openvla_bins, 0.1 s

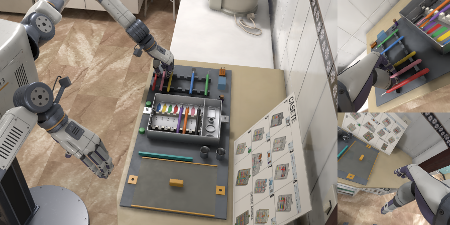R -205 122 1020, -2 71 71, 94 25 -22, 96, tips 15 -12 123, 21 106 124, 4 106 125, -13 107 122, -28 104 102. L -21 -150 1636, -2 71 70, -99 -11 8, 0, tips 15 -36 124, 16 -58 125, 6 -44 74, -10 -41 65, -21 -39 59. Base. Camera 1078, 2 -71 -71

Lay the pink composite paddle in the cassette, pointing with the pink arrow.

128 128 128 128 128 128 255 128 128 128 128 128 128 128 128 128 128 128 128 128 128 128 128 125 124 128 128 128 0 128 127 128 128 129 128 128 128 128 128 128 128 128 128 128 128 128 128
